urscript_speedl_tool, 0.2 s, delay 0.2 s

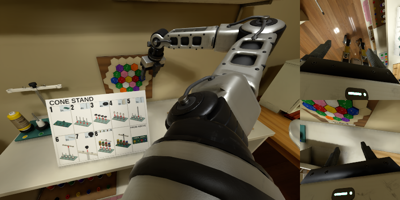R -8 250 573, -23 90 36, 84 0 54, 66. L -334 226 -97, 0 100 0, 41 0 91, 110. Base. Head -66 35. Camera 536, 0 58 81, 100 0 0

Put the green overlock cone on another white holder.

speedl(in_tool([0.000, 0.000, 0.000, 0.00, 0.00, 0.00]), a=5) # right
rq_move(103) # right
speedl(in_tool([0.000, 0.000, 0.000, 0.00, 0.00, 0.00]), a=5) # left
rq_move(0) # left
set_base([-0.159, 0.011, -0.54])
set_head([0.00, 0.00])
